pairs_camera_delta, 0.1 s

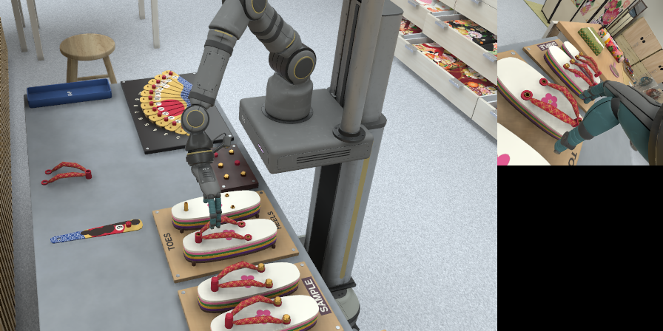R -89 107 1328, -6 82 58, 31 56 -77, 80, tips 13 -7 104, 18 86 105, 3 86 105. Base. Camera 984, 5 -80 -60

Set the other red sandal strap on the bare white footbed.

position x=-57 y=-32 z=+28 rotation rx=-0.2 ry=+2.5 rz=+1.3 grip=-1 thumb thumb_x=+0 thumb_y=+0 thumb_z=+0 index index_x=+0 index_y=+0 index_z=+0 middle middle_x=+0 middle_y=+0 middle_z=+0 | base forward=+0 left=+0 turn_left=+0.0
